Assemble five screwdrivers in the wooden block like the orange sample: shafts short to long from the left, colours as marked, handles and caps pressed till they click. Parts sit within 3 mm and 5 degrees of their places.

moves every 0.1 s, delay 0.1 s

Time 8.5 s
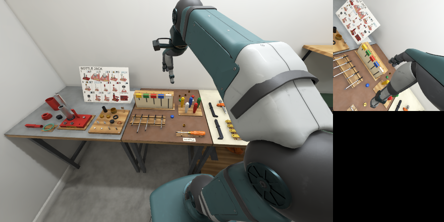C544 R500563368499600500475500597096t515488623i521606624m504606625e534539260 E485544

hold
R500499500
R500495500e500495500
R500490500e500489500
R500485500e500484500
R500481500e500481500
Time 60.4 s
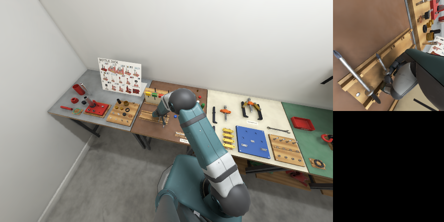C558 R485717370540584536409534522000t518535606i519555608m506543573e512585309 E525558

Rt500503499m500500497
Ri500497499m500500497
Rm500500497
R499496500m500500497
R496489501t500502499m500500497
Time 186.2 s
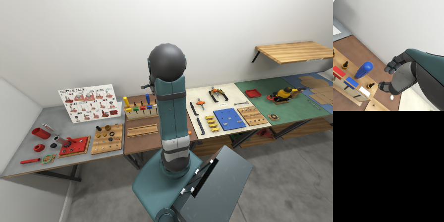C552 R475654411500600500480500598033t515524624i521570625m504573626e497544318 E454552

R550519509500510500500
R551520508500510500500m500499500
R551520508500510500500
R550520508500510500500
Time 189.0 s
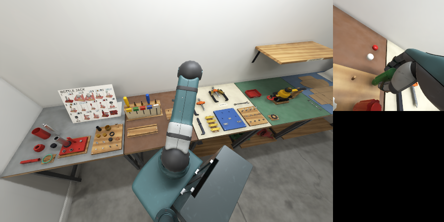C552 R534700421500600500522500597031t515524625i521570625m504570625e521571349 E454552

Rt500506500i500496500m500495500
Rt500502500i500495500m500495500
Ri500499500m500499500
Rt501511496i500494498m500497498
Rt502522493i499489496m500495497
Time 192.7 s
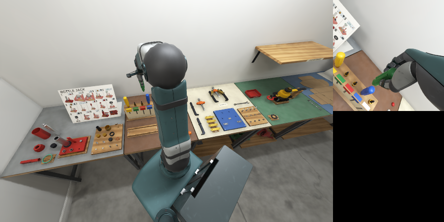C552 R448628407500600500460500592019t515530624i521565625m503564625e494541308 E454552

R458526492500492500500
R469537494500494500500
R481542496500497501500
R490537498
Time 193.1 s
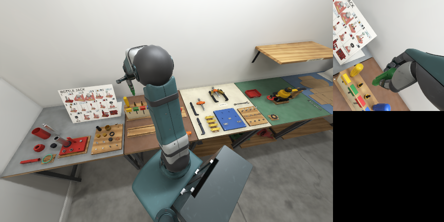C552 R433641404501600500451500587019t515530624i521565625m503564625e487545315 E454552

R496526498
R499513499t502522493i500487496m501493498
Rt501517495i500490497m501494498
R500500500
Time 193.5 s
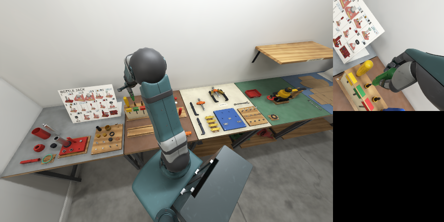C552 R431650404500600500450500587019t515530624i521565625m503564625e485547318 E454552

hold
R500501500
R501508500
R501514500
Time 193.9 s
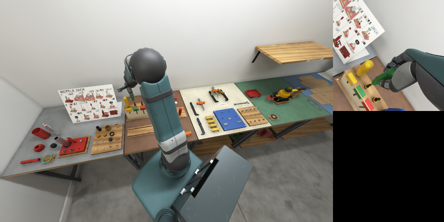C552 R431651404500600500450500587019t515530624i522565625m504564625e484547319 E454552

R501515501
R500511501
R500505500
hold
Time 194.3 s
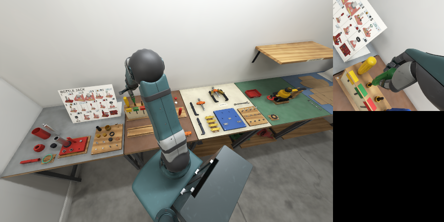C552 R431656404500600500451500587019t515530624i522565625m504564625e483549321 E454552

hold
R500512500
R500522499
R500522500
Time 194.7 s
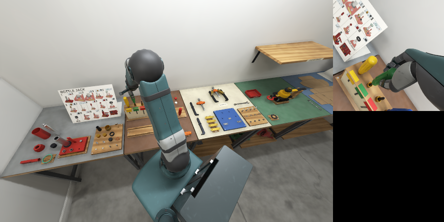C552 R431658404500600500451500587019t515530624i522565625m504564625e482550322 E454552

R500516500t502513496i499492498m500495498
R501510498t501504499i500497499m500498499
R500510499t500499500i500501500m500501500
Rt500497500i500503500m500503500
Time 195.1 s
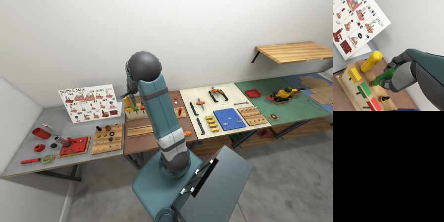C552 R430664404499600501451499587020t515530624i522565625m504564625e480552325 E454552

Rt500495500i500505500m500505500
Rt500493500i500507500m500506500
Rt500495500i500503500m501504500
hold
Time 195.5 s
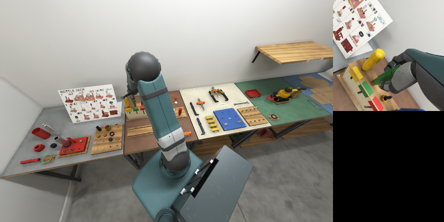C552 R431666404500600500451500587030t515525624i522570625m504570625e480552326 E454552

hold
Rm500499500
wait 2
R500484500t500498500i499502500m500502500
R500468500
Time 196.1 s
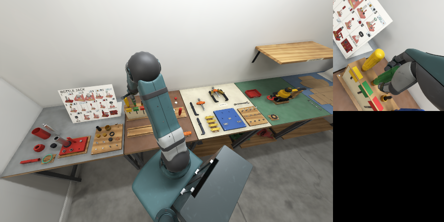C552 R431666404500600500451500587033t515522624i522571625m504571625e480552325 E454552

R500464499t500499500
R500470499500499500500
R499483499
hold
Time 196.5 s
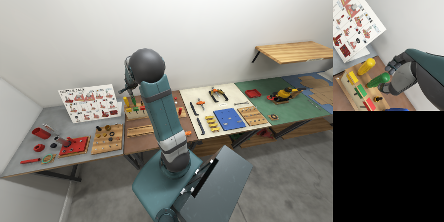C552 R431652404500600500450500587037t515521624i521573625m504573625e484547319 E454552

R500499500
Rt500506500i500495500m500495500
R500500500500500500500t500512500i500489500m500489500
Ri500489500m500489500
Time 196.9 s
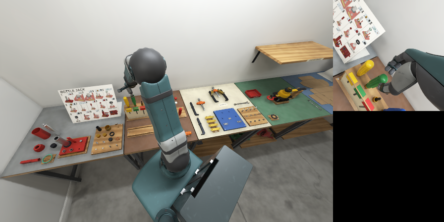C552 R431650403500600500450500587035t515522624i521572625m504572625e484547318 E454552

Rt500510500i500489500m500489500
Rt501510497i500494498m500497499
Rt500502500i500497500m500496500
Rt501506498i500495499m500497499
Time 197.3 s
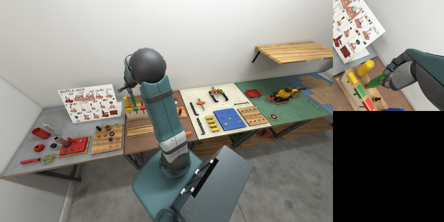C552 R431651403500600500450500587007t515537623i521558624m504559625e484547318 E454552

Rt503522490i499484494m500491496
Rt501504499i500497499m500498499
Rt502516493i500490495m500494498
Rt500491504i501504502m500505503
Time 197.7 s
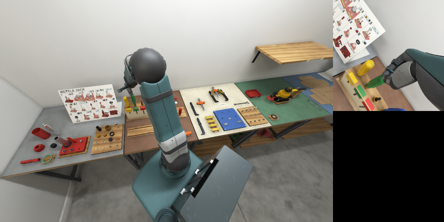C552 R431651403500600500450500587000t516544621i520553623m504553622e484547318 E454552

Rt500494502i500502501m500503502
R501501500t500493503i500504502
R501506500t500496502i500502501m500502501
R500512500
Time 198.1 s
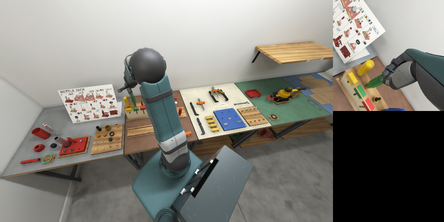C552 R431651403500600500450500587002t515539623i521556625m504556625e484547318 E454552

R500517500
R499516501
R500515499
R501518498t500501499
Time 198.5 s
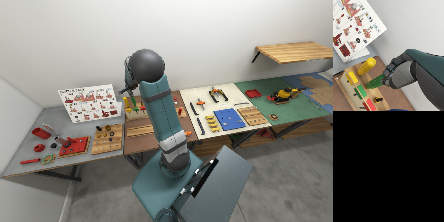C552 R430655404499600501450499587005t515536625i521558626m504555623e483548320 E454552

R500518498m499505504
hold
Rm499506506
Rt501507498i500496498m500505503
R500515498i500495498m500505503
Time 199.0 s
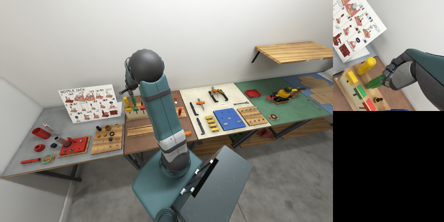C552 R430655405499600502450498586006t515534624i521557625m504554622e482549322 E454552

R500504498t501505499i500498499
R501490499t500497500i500505500m500508503
R512479507499503500500t500486501i500514501m500515503
R527474516500507500500i500515501m500513501
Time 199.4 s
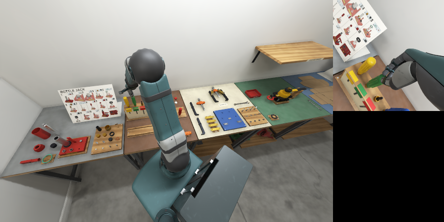C552 R431654403500600500450500587005t515537624i521556624m504559624e484548319 E454552

R538486522500509500500
R543500526500510500500
R544508528500510500500
R545511528500510500500
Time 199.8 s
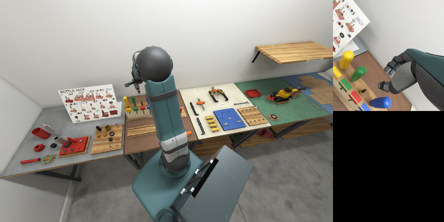C552 R446648412500600500461500592033t515523625i521571625m504571625e489546320 E454552

R546513527500510500500
R547514527500509500500
R546515527500509499500
R546514527501509500500
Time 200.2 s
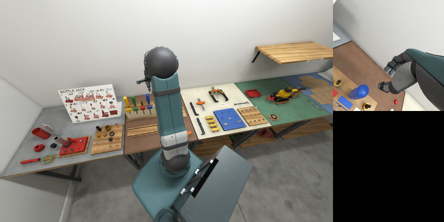C552 R465653424500600499476500597034t515523625i521571625m504572625e494550327 E454552

R546514527501509500500
R546514527500509500500
R546514527500508500500
R546514526501508499500
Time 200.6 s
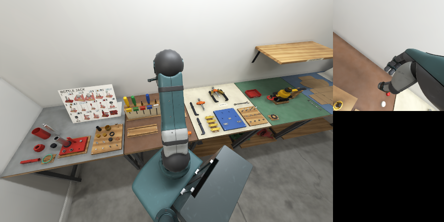C552 R484659436500600499489501599034t515523625i521571625m504572625e499556336 E454552

R545515525501508500500
R544517525500508500500
R543522525500507500500
R540527524501506499500
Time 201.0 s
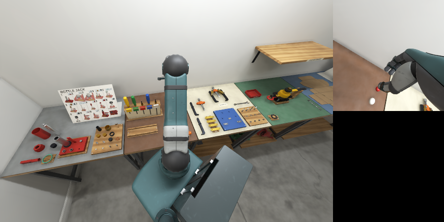C552 R504666447500600499502501600034t515523625i521571625m504572625e506564345 E454552

R535534520501505499500
R530539516501504500500
R523545513501503500500
R516549509501502500500
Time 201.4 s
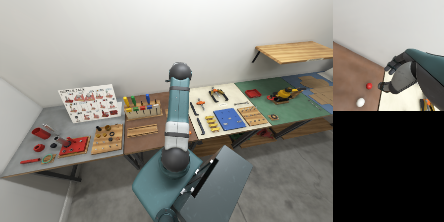C552 R520683457500600500510500599034t515523625i521571625m504572625e514582357 E454552

R510550505
R504547502501501500500
R501538501
R500527500
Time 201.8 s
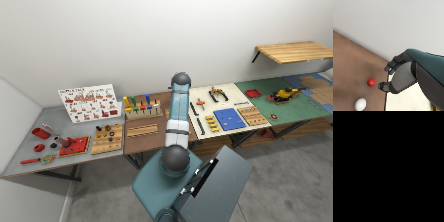C552 R524702459500600500512500599034t515523625i521571625m504572625e515594362 E454552

R500514499
hold
R500500500
hold
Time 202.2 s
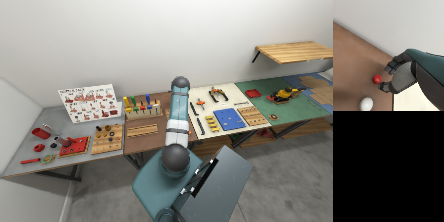C552 R524709459500600500512500599034t515523625i521571625m504572625e516600363 E454552

R500502500
R497509500500499500500
R495517501
R496519502
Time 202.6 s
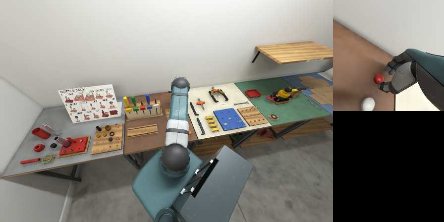C552 R523712459500600500512500599034t515523625i521571625m504572625e516601364 E454552

R498517501
R499509499
R500502500
hold
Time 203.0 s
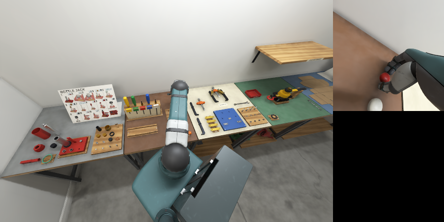C552 R522718460500600500512500599034t515523625i521571625m504572625e515607365 E454552

Rt500507500i500495500m500495500
hold
Rt500507500i500495500m500495500
Rt500506500i500495500m500495500
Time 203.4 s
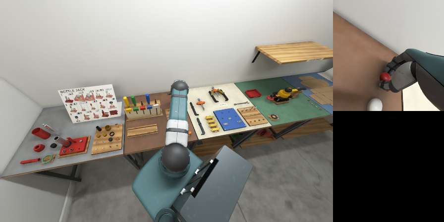C552 R522718460500600500512500599024t515528625i521567625m504567625e515607365 E454552

Rt500500499i500499500m500495500
Rt500502499i500498500m500499500
Rt500507498i500496499m500500499
Rt501512497i499494498m500499499
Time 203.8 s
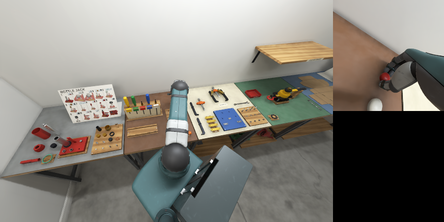C552 R522718460500600500512500599022t515528625i521566626m504565626e515607365 E454552

hold
Rm500497499
Rt501506499i500496499m500498499
hold
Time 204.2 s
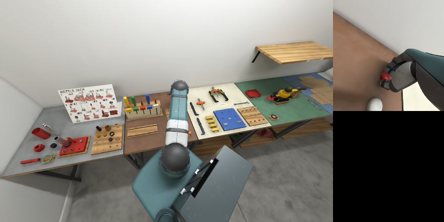C552 R522718460500600500512500599021t515530624i521566625m504566625e515607365 E454552

Rt500506499
R500498499
R500489499
R500477496
